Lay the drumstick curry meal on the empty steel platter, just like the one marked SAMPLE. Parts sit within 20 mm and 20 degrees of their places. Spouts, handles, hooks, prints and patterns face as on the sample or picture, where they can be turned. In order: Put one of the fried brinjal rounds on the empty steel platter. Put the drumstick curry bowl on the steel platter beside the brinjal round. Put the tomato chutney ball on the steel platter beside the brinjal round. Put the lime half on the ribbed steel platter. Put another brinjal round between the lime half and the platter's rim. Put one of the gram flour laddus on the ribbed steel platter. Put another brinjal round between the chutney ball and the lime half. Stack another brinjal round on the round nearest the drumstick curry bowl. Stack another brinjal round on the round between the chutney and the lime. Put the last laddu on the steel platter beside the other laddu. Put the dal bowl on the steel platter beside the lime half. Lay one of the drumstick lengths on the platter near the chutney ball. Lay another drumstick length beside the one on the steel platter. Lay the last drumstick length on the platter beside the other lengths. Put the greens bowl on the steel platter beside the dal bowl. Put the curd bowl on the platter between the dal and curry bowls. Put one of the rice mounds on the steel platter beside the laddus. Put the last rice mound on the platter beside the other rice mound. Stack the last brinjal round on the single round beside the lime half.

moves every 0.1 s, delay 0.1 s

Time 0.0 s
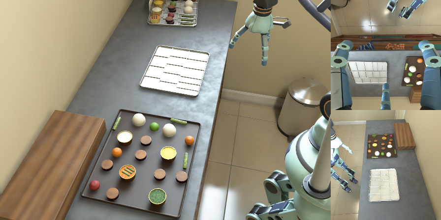C547 R578692509499600500430500429142t500418647i571541647m429541647e630599446

hold
B503500505
B511501518
B521502535
B529503550
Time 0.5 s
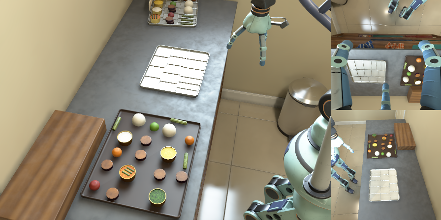C547 R574692508499600501432500426142t500418647i571541647m429541647e629599447

B535504560
B538505565
B538505565
B534504558
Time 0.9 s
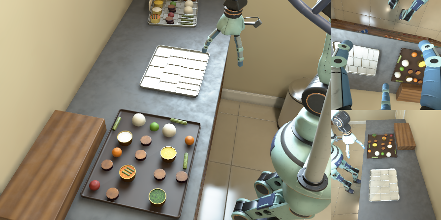C547 R546692505499600500449500414142t500418647i571541647m429541647e612599456

B527502546
B517501531
B507501513
hold
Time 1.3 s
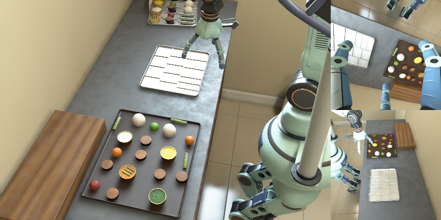C547 R533692502500600500458500409142t500418647i571541647m429541647e605599460

hold
hold
hold
hold
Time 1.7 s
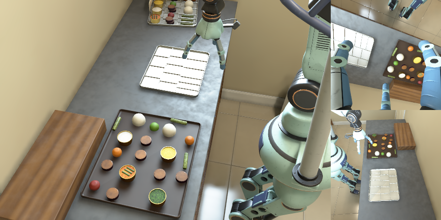C547 R534692501499600500458500409142t500418647i571541647m429541647e605599459

hold
hold
hold
R494507493t500511500i491495500m509495500
R487516485t500512500i490494500m510494500
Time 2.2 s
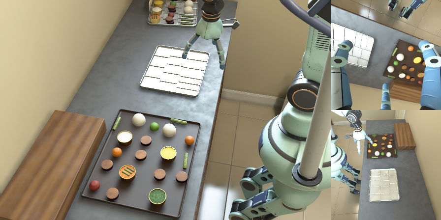C547 R533693500499600500458500409142t500421647i569539647m431539647e604599460

R480525476500499500500t500511500i491495500m509495500
R475529470t500507499i491495499m509495499
R471532466500499500500t500506500i491495500m509495500
R471532466500498500500t500505500i491495500m509495500
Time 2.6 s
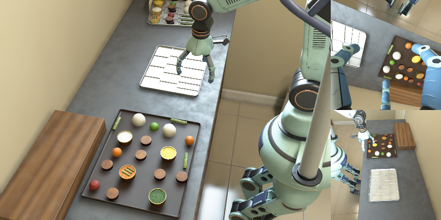C547 R523705488500600501459501409113t500434647i555532647m445532647e595601463

R471531465t500506500i490494500m510494500
R470530465499498501500t500507500i490494500m510494500
R469528465t500508500i490494500m510494500
R469528464t500508500i490494500m510494500
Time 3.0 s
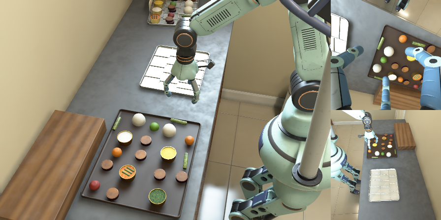C547 R510719472500600500461500408090t500442647i544525647m456525647e580605463

R469527463500498501500t500508500i490494500m510494500
R468527463t500508500i491495500m509495500
R468525463499499500500t500508500i495497500m505497500
R468524463499498500500t500511500i497498500m503498500
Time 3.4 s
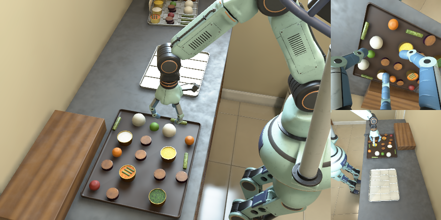C547 R498729458500600501463501407069t500451647i534520647m466520647e568611460

R467523462t500503500i495497499m505497499
R467522461500499501500t500512497i482490494m518490494
R467520461500499501500t500503499i497499499m503499499
R467519461499498501500t500513497i490494496m510494496
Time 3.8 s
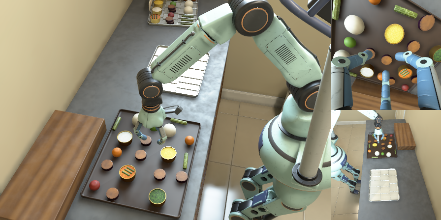C547 R482740439501600501465501406043t500463645i523513644m477513644e550624451

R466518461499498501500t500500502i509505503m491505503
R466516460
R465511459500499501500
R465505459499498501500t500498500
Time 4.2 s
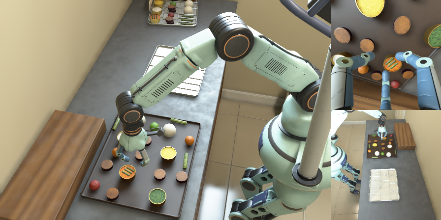C547 R469746424501600501467501406053t500464647i529517646m471517646e541635444

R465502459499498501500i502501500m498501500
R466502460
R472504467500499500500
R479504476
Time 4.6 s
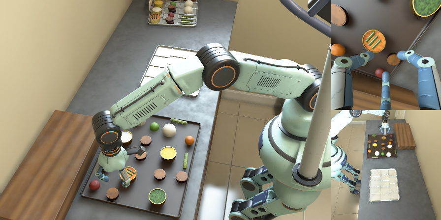C547 R454747406501600500470500405058t500463647i532518647m468518647e532652434

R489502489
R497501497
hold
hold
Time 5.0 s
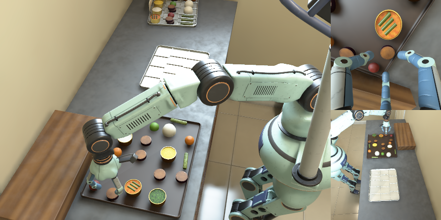C547 R450748402501600500470500405058t500463647i532518647m468518647e529662430

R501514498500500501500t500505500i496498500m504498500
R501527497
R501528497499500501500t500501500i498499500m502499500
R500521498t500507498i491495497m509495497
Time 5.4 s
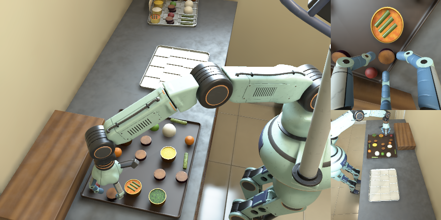C547 R451756401500600500470500405051t500467647i529517647m471517647e528664429

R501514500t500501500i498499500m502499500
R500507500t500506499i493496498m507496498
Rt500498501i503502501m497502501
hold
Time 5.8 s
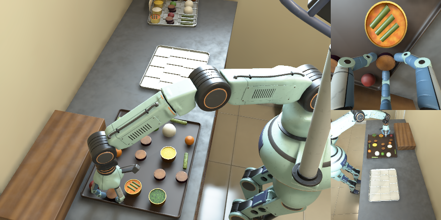C547 R451761401499600499470499405040t500471646i524514645m476514645e527667429

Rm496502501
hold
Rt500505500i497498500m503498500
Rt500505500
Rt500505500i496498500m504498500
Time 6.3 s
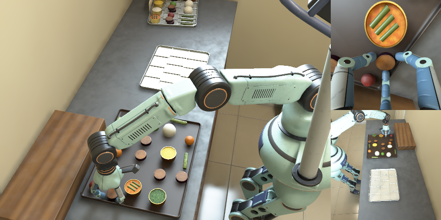C547 R451761401499600499470499405046t500469647i527516646m473516646e527667429

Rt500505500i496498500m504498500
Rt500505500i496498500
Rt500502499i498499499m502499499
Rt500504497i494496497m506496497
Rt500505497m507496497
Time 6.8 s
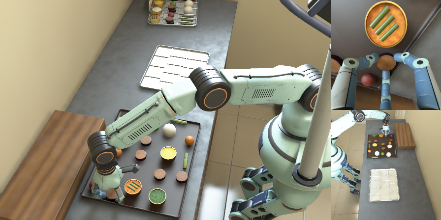C547 R451761401499600499470499405038t500475647i524514647m476514647e527667429

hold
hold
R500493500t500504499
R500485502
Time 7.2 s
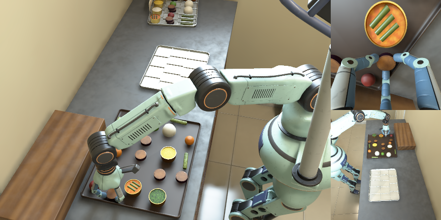C547 R451761401499600499470499405036t500475646i523513646m477513646e527667429

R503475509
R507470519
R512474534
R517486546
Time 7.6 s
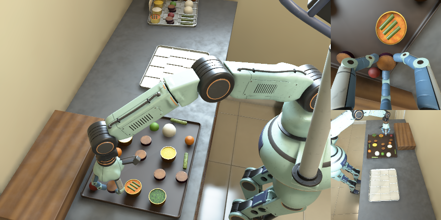C547 R452751405499600499470499405036t500475646i523513646m477513646e530658432

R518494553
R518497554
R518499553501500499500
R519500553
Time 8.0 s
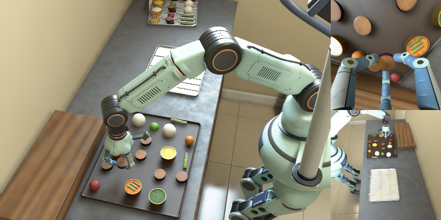C547 R461747429499600499470499405036t500475646i523513646m477513646e536641447

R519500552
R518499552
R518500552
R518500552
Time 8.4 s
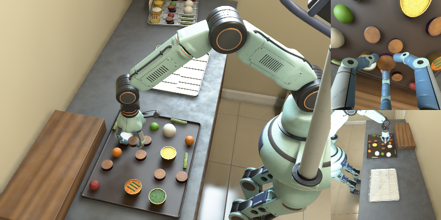C547 R469747453499600500470499405036t500475646i523513646m477513646e541634458

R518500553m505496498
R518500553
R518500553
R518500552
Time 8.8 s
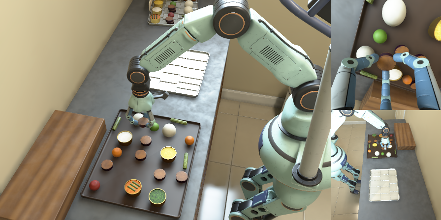C547 R476747473499600500470499405036t500474646i523513646m477513646e544631466

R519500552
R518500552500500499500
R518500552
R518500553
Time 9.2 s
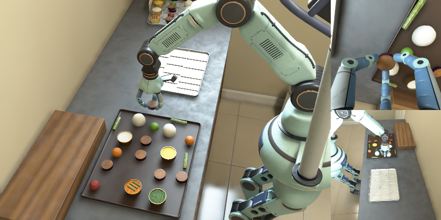C547 R485747499500600499470499405036t500474646i523513646m477513646e549629480

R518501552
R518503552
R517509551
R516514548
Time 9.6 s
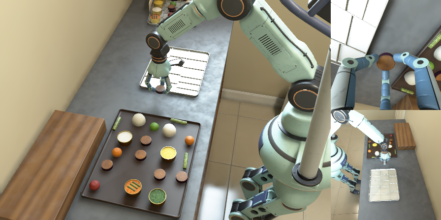C547 R493748522500600499470499405036t500474646i523513646m477513646e552632491

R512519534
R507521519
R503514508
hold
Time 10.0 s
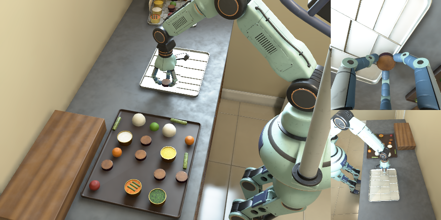C547 R497756535500600499470500405036t500474646i523513646m477513646e551636497

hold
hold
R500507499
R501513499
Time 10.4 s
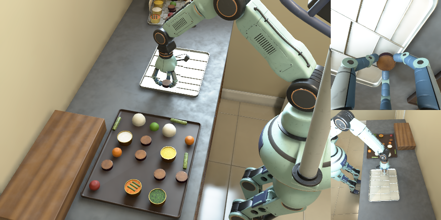C547 R497757535500600500470500405036t500474646i523513646m477513646e551637497

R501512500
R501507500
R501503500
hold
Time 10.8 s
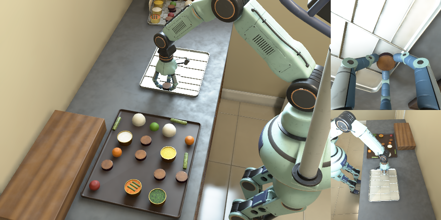C547 R498761535500600500470500405036t500474646i523513646m477513646e550639498

hold
Rt500502499i497499499m503499499
R500498500t500499500i499500500m501500500
R500492500t500498500i502501500m498501500
R500485498t500496500i504502500m496502500
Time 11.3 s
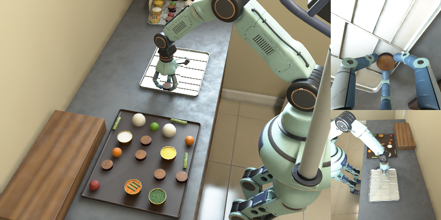C547 R498761535500600500470500405038t500473646i523514646m476513646e550639498

R498476490500501500500t500489500i510505500m490506500
R495470480500502500500t500483500i514508500m486508500
R492476465500507500500
R489487452500513500500i507504500m493504500
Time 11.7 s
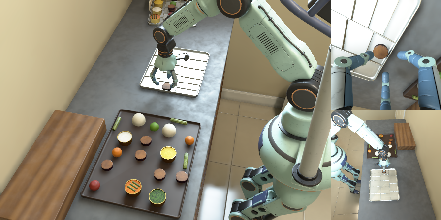C547 R496749526500600500465500406068t500457646i536520646m464520646e553631491

R488495445500516500500
R487498445500516500500
R487499445500517500500
R488500446500517500500
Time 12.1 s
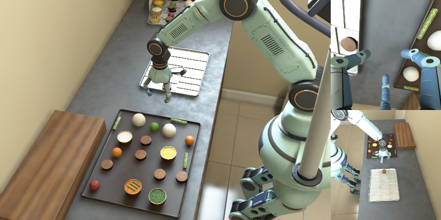C547 R491748505500600501446501416073t500455646i538522646m461522646e552627482

R488500445499517500500
R488500446499517500500
R488500446500517500500
R488500446500517500500
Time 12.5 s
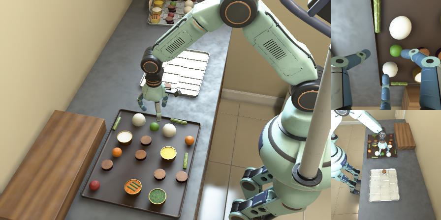C547 R485748478500600501424501435073t500455646i539522646m461522646e549626468

R487500445499517500500
R487501445499517500500
R487501445500517500500
R488500446500517500500
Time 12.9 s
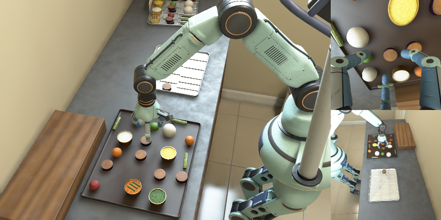C547 R479748454501600501410501457073t500455646i539522646m461522646e545629457

R487500446499517501500
R487500445499517501500
R487500445500517500500
R487501445500517500500
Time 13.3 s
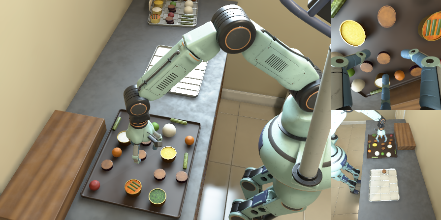C547 R475748433500600501402500478073t500455646i539522646m461522646e543632449

R488503446499517501500
R488505448499516501500
R491508460500510500500
R494510472500505500500
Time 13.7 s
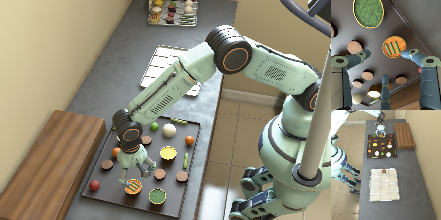C547 R469749410500600501400500502073t500455646i539522646m461522646e539639437

R497507486
hold
hold
hold
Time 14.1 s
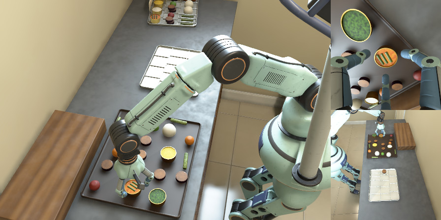C547 R468752404500600501400500504073t500455646i539522646m461522646e537644432

R499508500t500505500i496498500m504498500
R499515500499500501500
R499516501t500505500i496498500m504498500
R500512501t500504500i496498500m504498500
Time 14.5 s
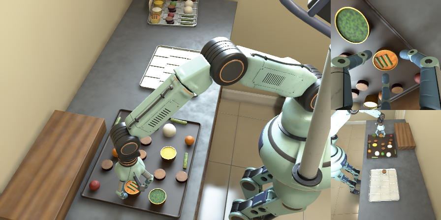C547 R468756404500600500400500505066t500459646i536520646m464520646e536645432

R500507500t500504500i496498500m504498500
R500503500t500504500i496498500m504498500
R500501500t500504500i496498500m504498500
Rt500504500i496498500m504498500
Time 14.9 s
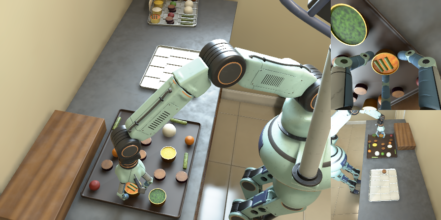C547 R468758404500600500400500504056t500464646i531518646m469518646e535647432

Rt500501500i496498500m504498500
Rt500501500i499499500m502499500
R500499500t500505499i495497499m506496499
R500494500t500508498i491494497m510494497
R500486502
R501475509500499500500i491495497
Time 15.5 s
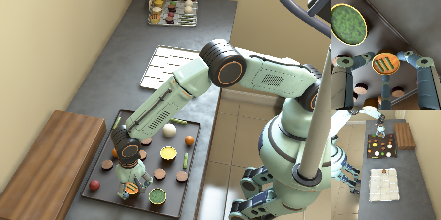C547 R468758404499600500400499504052t500466647i530517646m470517647e535647432

R502469519500497500500
R503475532500492499500
R503486541500486499500
R503494544500482500500
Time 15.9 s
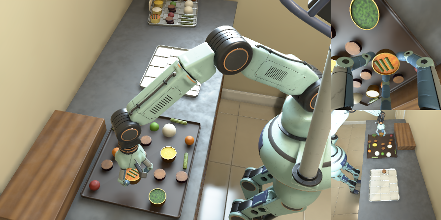C547 R469746415500600500400500495052t500466646i529517646m471517647e540637440

R503496543500481500500
R503498542500482499500
R503500542500482499500
R503500543500481500500
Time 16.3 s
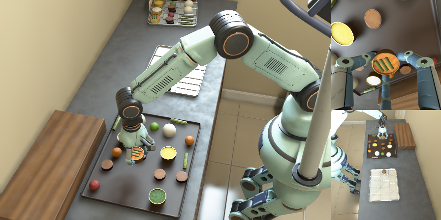C547 R470745434500600499405500468052t500466646i529517646m471517647e541633449

R503499543500481500500
R503499542501482500500
R503500542501482500500
R503500542500481500500
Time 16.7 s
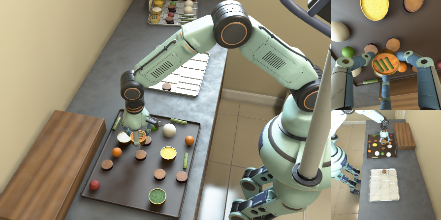C547 R471745450500600499416500446052t500466646i529517646m471517647e542632456

R503500543500481500500
R504500542500482500500
R504500542501482500500
R503499542501481500500
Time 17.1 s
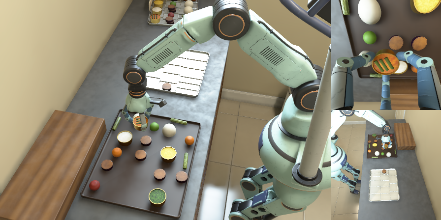C547 R473745469500600499435499424052t500466646i529517646m471517647e543631465

R503499542500481500500m508494497
R503500542500481500500
R503500542500482500500
R503500542501482500500
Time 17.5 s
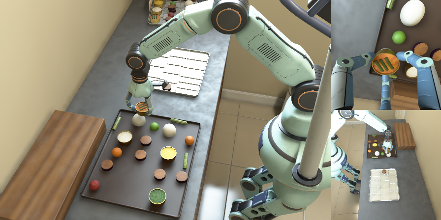C547 R474745488500600499459499409052t500466646i529517646m470517646e544632473

R503500541501481500500
R503500542500481500500
R502499542500482500500
R503499542500482500500
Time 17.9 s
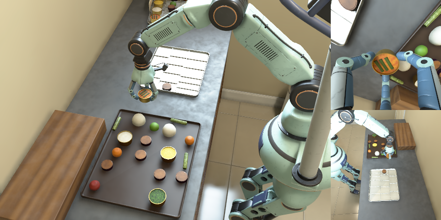C547 R476745507500600500486500401052t500466646i529517646m470517646e544635482

R503501542500481500500
R503503542501481500500
R503505542501481500500
R503509542500482500500
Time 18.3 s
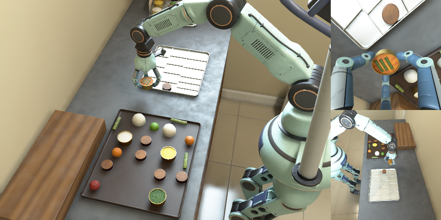C547 R477745525500600500514500401052t500466646i529517646m470517646e544640491

R503514539500483500500
R502519529500488500500
R501521517501493501500
R501514507501497501500
